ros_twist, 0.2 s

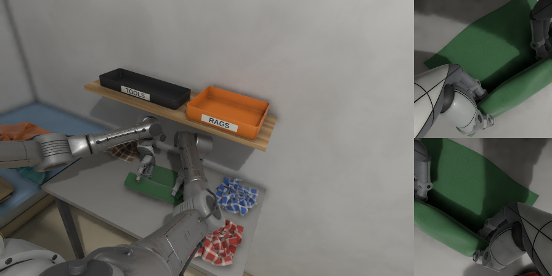R 623 -79 34, -84 11 -53, 53 3 -85, 7, tips 16 35 134, 25 59 135, 7 57 135, -11 53 132. L 619 77 38, -85 -10 -52, -53 3 85, 17, tips 15 -31 135, 26 -65 136, 7 -64 136, -12 -58 132. Base. Camera 62 -352 752, 78 25 -57, 38 -91 13

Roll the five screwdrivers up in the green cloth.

right_twist: {linear: {x: 0.000, y: -0.004, z: -0.012}, angular: {x: 0.00, y: 0.00, z: 0.00}}
right_gripper: {position: 0.005}
right_thumb: {thumb_x: 0.000, thumb_y: 0.000, thumb_z: 0.000}
right_index: {index_x: 0.000, index_y: 0.000, index_z: 0.000}
right_middle: {middle_x: 0.000, middle_y: 0.000, middle_z: 0.000}
right_ring: {ring_x: 0.000, ring_y: 0.000, ring_z: 0.000}
left_twist: {linear: {x: -0.001, y: 0.000, z: -0.010}, angular: {x: 0.00, y: 0.00, z: 0.00}}
left_gripper: {position: 0.002}
left_thumb: {thumb_x: 0.005, thumb_y: -0.004, thumb_z: 0.001}
left_index: {index_x: 0.000, index_y: 0.000, index_z: 0.000}
left_middle: {middle_x: 0.000, middle_y: 0.010, middle_z: 0.001}
left_ring: {ring_x: 0.000, ring_y: 0.010, ring_z: -0.004}
cmd_vel: {linear: {x: 0.000, y: 0.000}, angular: {z: 0.00}}
